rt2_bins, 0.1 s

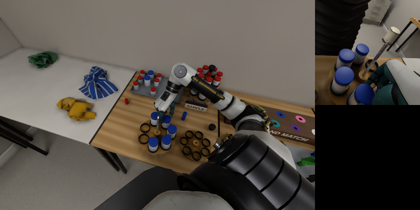R 316 -299 115, -21 -1 -98, -4 100 0, 22, tips 15 20 124, 15 71 125, 7 44 64, -10 42 56, -22 42 51. Base. Head -37 48. Camera 81 -52 630, 49 -39 -78, -59 -80 3

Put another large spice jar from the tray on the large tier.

0 128 128 128 128 128 128 235 128 124 129 128 132 129 128 128 128 128 128 128 128 128 128 128 128 128 128 128
